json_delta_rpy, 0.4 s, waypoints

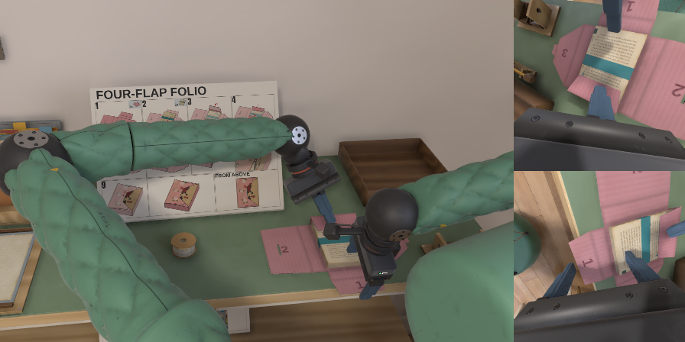R 545 122 26, 32 14 -94, 88 32 34, 90. L 688 192 37, -15 -51 -85, -44 80 -40, 0. Camera -222 201 733, 83 14 -54, 19 -98 3

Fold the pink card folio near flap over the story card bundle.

{"right": {"position": {"x": 8.9, "y": 3.6, "z": 5.7}, "rotation": {"roll": -1.1, "pitch": -0.2, "yaw": -0.1}}, "left": {"position": {"x": -0.1, "y": -0.3, "z": -6.6}, "rotation": {"roll": 0.4, "pitch": 0.3, "yaw": 0.0}}}
